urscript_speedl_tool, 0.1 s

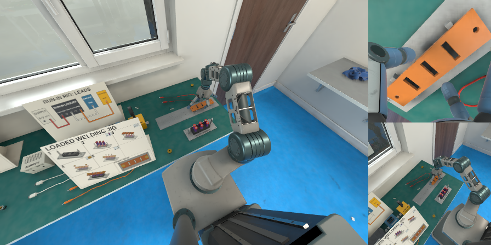R 142 722 643, 0 100 0, -45 1 89, 62, tips 0 -41 158, 124 0 138, 0 40 158, -124 0 138. Base. Head -23 57. Camera 767, 0 84 54, 100 0 0

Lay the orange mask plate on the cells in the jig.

speedl(in_tool([0.002, -0.006, 0.054, 0.00, 0.00, 0.00]), a=5)
rq_move(156)
set_thumb([0.000, 0.000, 0.000])
set_index([0.000, 0.000, 0.000])
set_middle([0.000, 0.000, 0.000])
set_ring([0.000, 0.000, 0.000])
set_base([0.000, 0.000, 0.00])
set_head([0.00, 0.00])
